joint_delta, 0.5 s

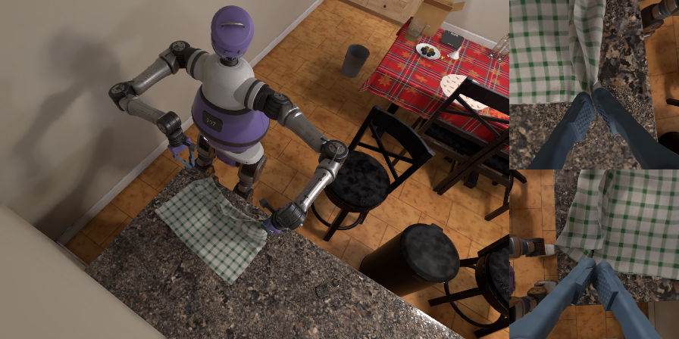R joints 80 12 -72 99 -98 81 12, 429 85 172, 5 42 -90, 96 -27 -8, 0. L joints 105 73 -101 79 114 -93 -78, 473 489 171, -4 -34 -94, -99 -8 7, 2. Torso joints 295. Camera 927 593 1249, -50 -21 -84, -54 84 11

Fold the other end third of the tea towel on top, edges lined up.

R500442461422489532617532 L500500500500500500501501
